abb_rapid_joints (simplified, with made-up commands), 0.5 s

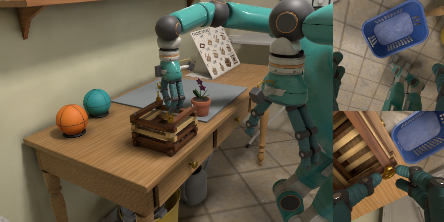R joints 129 18 -88 57 108 -86 -57, 542 104 174, 1 -1 -100, -53 85 -1, 19, tips 0 -19 145, 12 18 146, -12 18 147. L joints 121 128 -86 131 -71 92 -27, 310 424 219, 0 0 -100, 56 -83 0, 126, tips 0 75 145, 12 -74 147, -12 -74 147. Torso joints 397. Base. Camera 477 954 514, 9 -92 -39, -100 -7 -5
T_ROB_R: MoveAbsJ [129.0,18.2,-88.2,56.9,107.8,-86.3,-57.2], v10, fine, tool0;
T_ROB_R: g_MoveTo 19.5;
T_ROB_R: Set_thumb [0.0,-18.6,145.4];
T_ROB_R: Set_index [11.5,18.0,146.1];
T_ROB_R: Set_middle [-11.5,18.0,146.8];
T_ROB_L: MoveAbsJ [120.7,127.9,-85.6,130.8,-70.7,92.1,-26.9], v10, fine, tool0;
T_ROB_L: g_MoveTo 126.1;
T_ROB_L: Set_thumb [0.0,75.1,145.4];
T_ROB_L: Set_index [11.5,-74.0,146.6];
T_ROB_L: Set_middle [-11.5,-74.0,146.6];
Set_torso [396.5];
Set_base [0.0,0.0,0.0];

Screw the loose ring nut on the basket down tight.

T_ROB_R: MoveAbsJ [126.5,17.9,-83.7,55.8,103.0,-88.5,-126.1], v40, fine, tool0;
T_ROB_R: Set_thumb [0.0,-18.9,145.5];
T_ROB_R: Set_index [11.5,18.1,146.1];
T_ROB_R: Set_middle [-11.5,17.6,146.8];
T_ROB_L: MoveAbsJ [120.6,127.8,-85.8,130.8,-70.8,91.8,-26.9], v10, fine, tool0;
Set_torso [397.5];
